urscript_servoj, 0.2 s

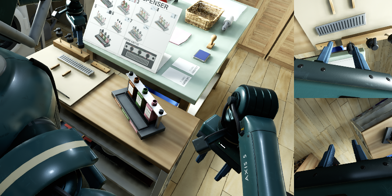R joints 102 76 -80 118 -76 108 -135, 359 -340 1075, 0 0 -100, 1 100 0, 46. L joints 75 70 -72 85 85 -91 4, 477 455 949, 5 -2 -100, 19 98 -1, 52. Torso joints 388. Base. Camera 5 -396 1536, 57 46 -69, 73 -66 16
servoj([1.7804, 1.3234, -1.3903, 2.0544, -1.3347, 1.8834, -2.3592]) # right
rq_move(149) # right
servoj([1.3142, 1.2231, -1.2544, 1.4902, 1.4829, -1.5824, 0.0613]) # left
rq_move(135) # left
set_torso([0.388])
set_base([0.000, 0.000, 0.0000])

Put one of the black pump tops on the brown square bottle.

servoj([1.2987, 1.2637, -1.2330, 1.3542, 1.4700, -1.5680, 0.0978]) # left
set_base([0.000, 0.000, 0.0001])
